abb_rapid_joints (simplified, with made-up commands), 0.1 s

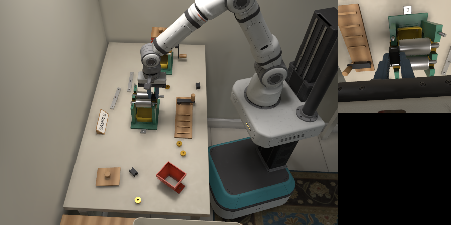R joints 9 24 109 -1 47 -80, 543 -90 155, -1 0 -100, 95 -31 -1, 19. Torso joints 482. Base. Camera 711 799 1142, -16 -61 -77, -96 26 -1
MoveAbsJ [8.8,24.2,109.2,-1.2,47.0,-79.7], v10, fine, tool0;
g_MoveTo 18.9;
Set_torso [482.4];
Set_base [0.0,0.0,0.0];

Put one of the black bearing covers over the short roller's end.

MoveAbsJ [8.9,24.9,109.8,-1.2,45.7,-79.7], v60, fine, tool0;
g_MoveTo 11.1;
Set_base [0.1,0.0,0.0];
